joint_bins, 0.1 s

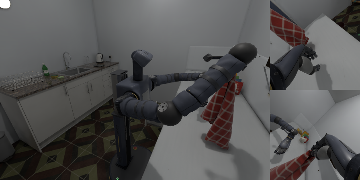R joints 110 27 -60 62 128 -71 -38, 567 -33 1361, 19 55 -82, 4 83 56, 0, tips 15 38 125, 22 52 126, 1 52 127, -12 47 121, -28 48 110. L joints 83 59 -67 103 114 -79 -40, 478 206 1023, 0 0 -100, -9 100 0, 29, tips 15 -25 124, 21 -68 125, 4 -68 125, -13 -69 122, -28 -70 109. Torso joints 643. Base. Camera 411 -760 1525, -41 81 -41, 89 45 -1

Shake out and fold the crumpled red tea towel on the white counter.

125 133 129 130 129 123 125 0 128 128 128 128 128 128 128 128 128 128 128 128 128 128 128 128 128 128 128 128 128 128 77 128 128 128 128 128 128 128 128 128 128 128 128 128 128 128 128 128 128 128
